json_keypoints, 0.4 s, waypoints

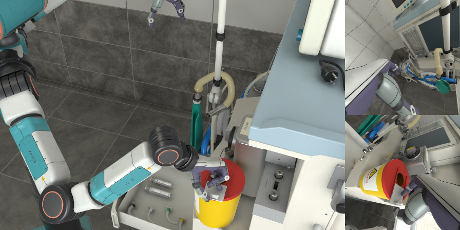R 436 -619 405, 13 -48 -87, 92 38 -8, 17, tips 15 22 122, 14 72 123, 6 36 87, -8 32 78, -18 33 70. L 532 -71 608, 0 0 -100, -100 0 0, 93, tips 15 10 122, 21 -103 119, 4 -105 123, -13 -106 119, -28 -101 98. Camera 106 -1135 1225, 28 68 -67, 92 -39 0
{"right": {"points": [420.6, -560.9, 509.1, 418.5, -626.0, 406.6, 452.9, -611.7, 403.7], "thumb": [15.4, 21.7, 121.7], "index": [14.3, 71.7, 123.1], "middle": [6.2, 36.4, 87.0], "ring": [-8.3, 31.5, 78.4], "little": [-18.3, 32.5, 70.5]}, "left": {"points": [532.3, -71.0, 728.0, 475.8, -71.1, 607.9, 588.9, -71.1, 608.0], "thumb": [15.0, 9.7, 122.0], "index": [21.3, -103.4, 119.1], "middle": [4.0, -104.9, 122.9], "ring": [-12.6, -105.6, 119.4], "little": [-28.4, -101.5, 98.4]}}

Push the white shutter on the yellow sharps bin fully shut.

{"right": {"points": [429.4, -557.8, 486.9, 422.3, -622.3, 384.1, 458.0, -607.3, 379.6], "thumb": [15.5, 21.6, 121.7], "index": [16.3, 74.8, 122.1], "ring": [-8.3, 31.4, 78.2], "little": [-17.5, 32.3, 70.2]}, "left": {"points": [534.5, -73.2, 727.3, 477.9, -73.2, 607.3, 591.0, -73.2, 607.3]}}
